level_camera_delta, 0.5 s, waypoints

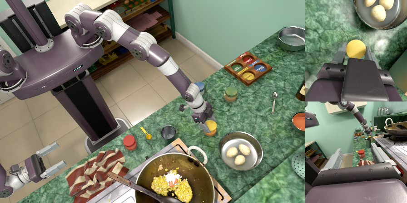R -518 813 380, 85 1 53, 53 0 -85, 86. L 111 991 560, 36 90 -22, -51 -1 -86, 57. Base. Camera 1050, -13 80 59, 99 16 0

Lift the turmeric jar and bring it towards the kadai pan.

R500500500 L464415503500504500490 B500500500
